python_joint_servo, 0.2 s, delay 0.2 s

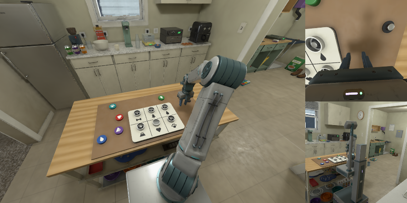R joints 52 32 23 101 -15 51 -21, 481 -284 73, -1 1 -100, -2 -100 -1, 34. Torso joints 415. Base. Camera 2 125 651, 69 -22 -69, -30 -95 0
arm.servo_j([0.900, 0.551, 0.407, 1.764, -0.263, 0.897, -0.364])
arm.gripper.move(0.034)
torso.move(0.415)
base.move(0.000, 0.000, 0.000)

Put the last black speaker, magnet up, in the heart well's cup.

arm.servo_j([0.901, 0.807, 0.390, 1.298, -0.312, 1.104, -0.461])
